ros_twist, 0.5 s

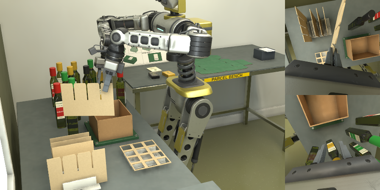R 385 -102 957, 21 0 -98, 98 3 21, 42. L 459 316 1069, 29 -9 -95, -37 -93 -3, 2. Base. Camera 714 1587 1522, -28 -89 -35, -95 31 -3

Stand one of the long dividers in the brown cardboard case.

right_twist: {linear: {x: 0.000, y: 0.000, z: 0.000}, angular: {x: 0.00, y: 0.00, z: 0.00}}
right_gripper: {position: 0.042}
left_twist: {linear: {x: -0.121, y: -0.188, z: -0.034}, angular: {x: -0.02, y: 0.01, z: -0.97}}
left_gripper: {position: 0.000}
cmd_vel: {linear: {x: 0.000, y: 0.000}, angular: {z: 0.000}}
